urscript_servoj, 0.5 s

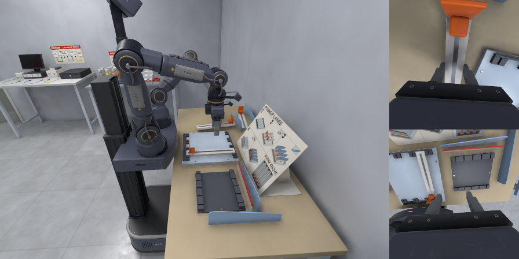R joints -21 4 -18 105 -20 73 9, 380 -260 1092, 0 0 -100, 0 -100 0, 60. L joints 20 45 27 103 -55 50 -131, 468 204 859, 0 0 -100, 14 -99 0, 43. Torso joints 537. Base. Camera 281 -960 1500, 1 86 -50, 100 -3 -4
servoj([-0.3658, 0.0759, -0.3098, 1.8332, -0.3425, 1.2750, 0.1604]) # right
rq_move(116) # right
servoj([0.3542, 0.7862, 0.4649, 1.8000, -0.9528, 0.8655, -2.2816]) # left
rq_move(155) # left
set_torso([0.537])
set_base([0.000, 0.000, 0.0000])

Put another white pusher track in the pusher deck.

servoj([0.1626, 0.7060, 0.3786, 1.8696, -0.8375, 0.8466, -1.6301]) # left
rq_move(183) # left
set_base([0.000, 0.000, -0.0002])
